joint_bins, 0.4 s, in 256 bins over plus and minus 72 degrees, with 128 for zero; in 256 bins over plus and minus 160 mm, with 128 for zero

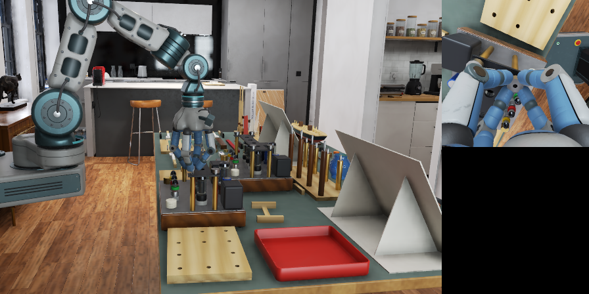R joints 82 -68 11 116 0 53 -147, 407 -247 190, 0 0 -100, -68 73 0, 16, tips 0 -18 156, 18 0 157, 0 17 157, -18 0 157. Torso joints 592. Base. Camera -113 -1197 470, 53 82 -21, 84 -54 2

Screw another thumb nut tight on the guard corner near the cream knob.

128 128 130 129 128 125 128 2 128 128 128 128 127 129 128 128 128 128 127 128 128 128 128 128
